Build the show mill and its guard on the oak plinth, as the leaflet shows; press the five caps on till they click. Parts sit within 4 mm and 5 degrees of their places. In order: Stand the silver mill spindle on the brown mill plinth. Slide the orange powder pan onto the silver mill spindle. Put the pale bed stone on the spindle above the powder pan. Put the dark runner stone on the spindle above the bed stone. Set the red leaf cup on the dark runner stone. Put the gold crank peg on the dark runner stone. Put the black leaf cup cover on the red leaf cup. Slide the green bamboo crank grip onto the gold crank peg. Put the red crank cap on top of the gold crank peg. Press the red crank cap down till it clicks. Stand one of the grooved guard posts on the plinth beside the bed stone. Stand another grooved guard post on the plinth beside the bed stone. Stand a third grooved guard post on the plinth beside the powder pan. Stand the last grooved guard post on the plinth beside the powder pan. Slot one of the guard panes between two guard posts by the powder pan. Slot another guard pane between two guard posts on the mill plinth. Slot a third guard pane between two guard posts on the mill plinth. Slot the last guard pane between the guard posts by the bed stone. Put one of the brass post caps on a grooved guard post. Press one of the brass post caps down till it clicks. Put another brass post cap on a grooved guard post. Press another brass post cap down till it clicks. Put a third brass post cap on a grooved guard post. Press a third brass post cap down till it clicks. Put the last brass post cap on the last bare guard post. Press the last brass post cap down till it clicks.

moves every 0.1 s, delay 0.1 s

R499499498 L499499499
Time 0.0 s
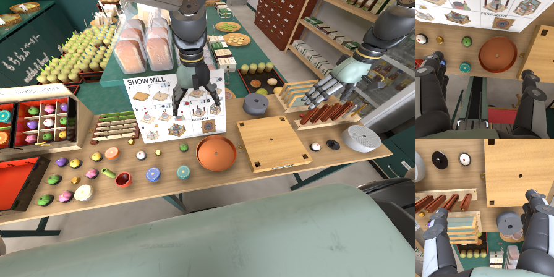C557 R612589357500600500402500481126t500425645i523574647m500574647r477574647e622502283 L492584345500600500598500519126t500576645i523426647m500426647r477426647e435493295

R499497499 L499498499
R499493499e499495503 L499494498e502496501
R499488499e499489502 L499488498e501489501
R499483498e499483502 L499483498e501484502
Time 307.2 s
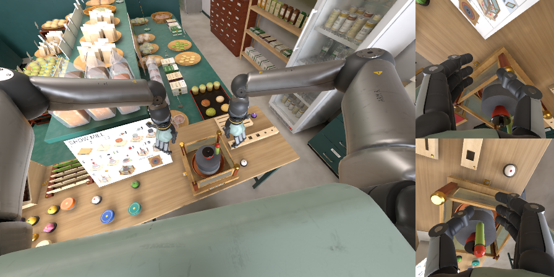C557 R532651353503600499566497425037t500472645i523526646m500527647r477526647e592549332 L451650344495600495539506592040t500530645i523472647m500472647r477472646e405546308

L456506477502467502500
L457508478502467502500
L457508478502467501500
L458507478502468501500
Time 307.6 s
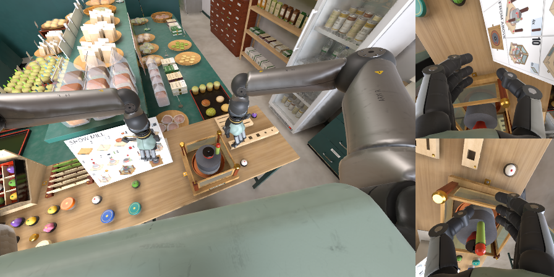C557 R533651353503600499566497425037t500472645i523526646m500527647r477526647e593549332 L432653334495600496490504599040t500530645i523472647m500472647r477472646e388549297

Re499501501 L457508477502468501500e470505469
L458507477502468501500
L457507477502467502500
L458508478502468501500
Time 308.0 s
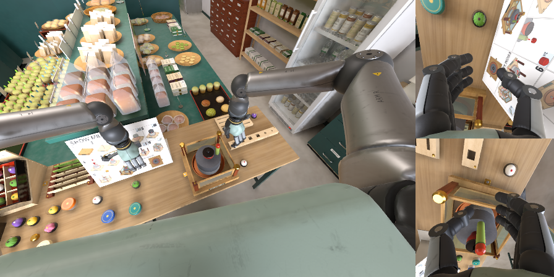C557 R533652353503600499566497425037t500472645i523526646m500527647r477526647e593550332 L413658325496600497444500583040t500530645i523472647m500472647r477472646e373552282

L457507478502467501500
L457507478502467501500
L458507478502468501500
L458507478501468501500
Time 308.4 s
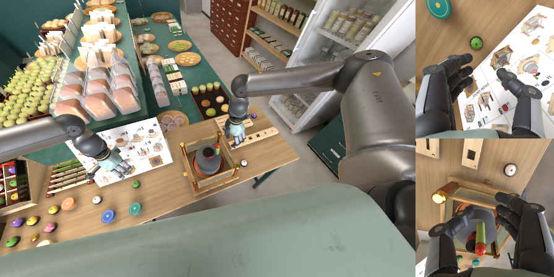C557 R533652353503600499566497425037t500472645i523526646m500527647r477526647e593550332 L394661316496600498411497546040t500530645i523472647m500472647r477472646e363555265

L458508478501468501500
L458508479502468501500
L457508479502467501500
L458508479502468501500
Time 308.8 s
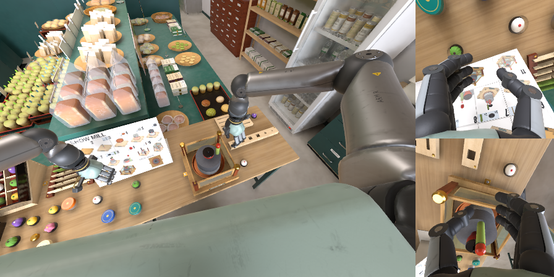C557 R533652353503600499566497425037t500472645i523526646m500527647r477526647e593550332 L375665307496600498400496497040t500530645i523472647m500472647r477472646e358557249

L458508478502468501500
L458508478502468500500
L458508478502467500500
L460507478502468501500
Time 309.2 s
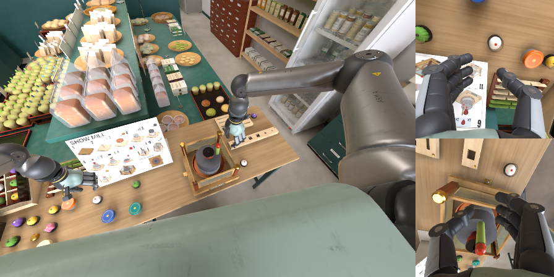C557 R533652354503600499566497425037t500472645i523526646m500527647r477526647e593550332 L356669297497600499414497450040t500530645i523471647m500472647r477472646e356557237

L460507476502468501500
L461507476502468500500
L461507475502467500500
L462506474502468501500
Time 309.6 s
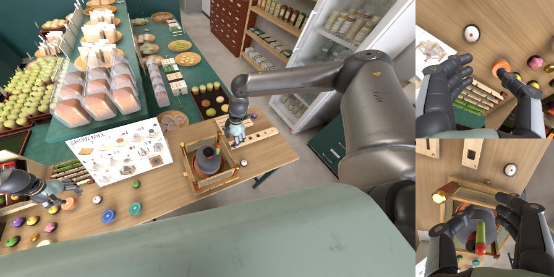C557 R533652354503600499566497425037t500472645i523526646m500527647r477526647e593550332 L338673287497600500448498414040t500530645i523471647m500472647r477472646e356557229

L463506472502468501500
L465506472502468500500
L465507469502467500500
L467507469502468500500
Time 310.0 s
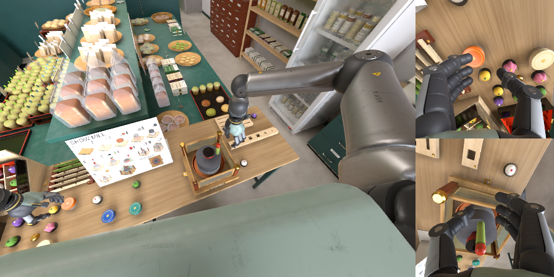C557 R533652354503600499566497425037t500472645i523526646m500527647r477526647e593550333 L321676275497600501496501400040t500530645i523471647m500472647r477472646e356558225

L469509468501468500500
L471511468501468500500
L474513467502469500500
L477514468502470500500
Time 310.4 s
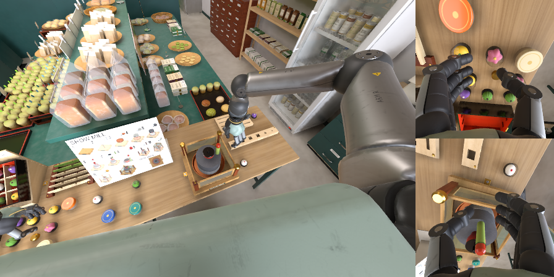C557 R533652354503600499566497425037t500472645i523526646m500527647r477526647e593550333 L307681262497600502543503410040t500530645i523471647m500472647r477472646e357560225

L481515471501474500500
L487514477501479500500
L491510483501484500500
L495507488501489500500
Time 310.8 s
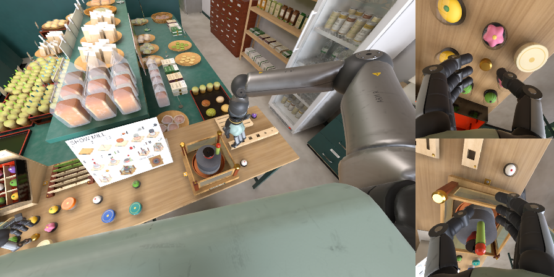C557 R533652354503600499566497425037t500472645i523526646m500527647r477526647e594550333 L299688250497600503573504432040t500530645i523471647m500472647r477472646e357565227

L498504492500494500500
hold
hold
hold
hold
